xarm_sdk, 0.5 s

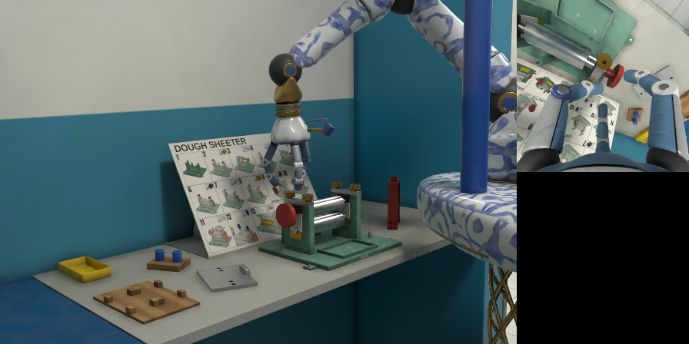R 171 467 183, 2 -6 -100, -49 87 -6, 46, tips 0 -8 141, 37 21 147, -37 21 147. Base. Camera -1122 774 407, 97 -17 -15, -18 -98 -3
arm.set_servo_cartesian([171.0, 467.1, 183.4, -176.5, -0.4, -150.4])
arm.set_gripper_position(276)
arm.move_thumb(0.0, -8.1, 140.8)
arm.move_index(37.0, 21.2, 146.9)
arm.move_middle(-36.9, 21.3, 146.6)
base.move(0.0, 0.0, 0.0)

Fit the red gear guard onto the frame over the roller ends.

arm.set_servo_cartesian([251.7, 354.6, 189.5, -177.6, -0.2, -170.0])
arm.set_gripper_position(210)
arm.move_thumb(0.0, -20.3, 145.5)
arm.move_index(25.8, 15.0, 146.0)
arm.move_middle(-27.1, 15.1, 145.7)
base.move(0.0, 0.1, 0.0)
